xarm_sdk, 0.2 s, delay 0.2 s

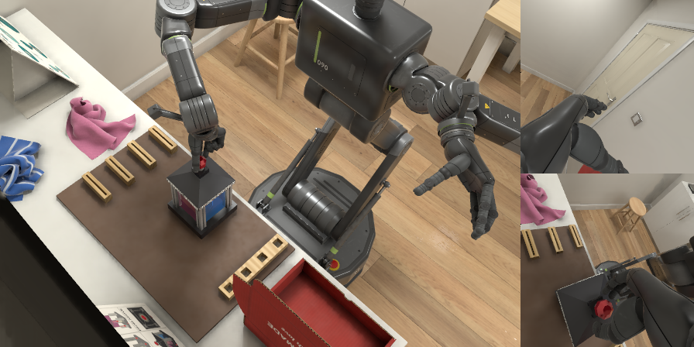R 467 -83 1047, 28 20 -94, -78 -53 -34, 47, tips 15 16 125, 23 78 126, 6 77 126, -9 40 66, -21 39 60. L 366 461 1373, 98 12 -19, 12 -99 4, 96, tips 15 12 123, 21 -106 124, 4 -106 125, -13 -107 122, -28 -104 102. Base. Camera 969 537 2205, -42 -35 -84, -70 71 5
right.set_servo_cartesian([466.5, -82.6, 1046.5, -160.1, 0.2, -55.6])
right.set_gripper_position(414)
right.move_thumb(14.8, 15.7, 124.8)
right.move_index(23.0, 77.6, 125.9)
right.move_middle(6.1, 77.3, 125.6)
right.move_ring(-9.5, 39.9, 66.4)
right.move_little(-21.0, 39.0, 60.0)
left.set_servo_cartesian([366.4, 460.7, 1372.9, 168.0, -78.9, 19.0])
left.set_gripper_position(850)
left.move_thumb(15.0, 12.0, 123.1)
left.move_index(21.1, -105.7, 124.2)
left.move_middle(4.0, -106.2, 125.3)
left.move_ring(-12.6, -106.9, 121.5)
left.move_little(-28.1, -104.4, 102.2)
base.move(0.0, 0.0, 0.0)

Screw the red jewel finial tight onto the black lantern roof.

right.set_servo_cartesian([466.7, -82.7, 1046.6, -160.1, 0.2, -55.8])
right.set_gripper_position(123)
right.move_thumb(16.8, 27.7, 124.8)
right.move_index(21.0, 66.6, 125.9)
right.move_middle(3.5, 66.1, 124.8)
right.move_ring(-9.5, 39.9, 66.5)
right.move_little(-20.8, 39.0, 60.0)
left.set_servo_cartesian([366.4, 460.6, 1372.9, 168.1, -79.0, 18.8])
base.move(0.0, 0.1, 0.0)
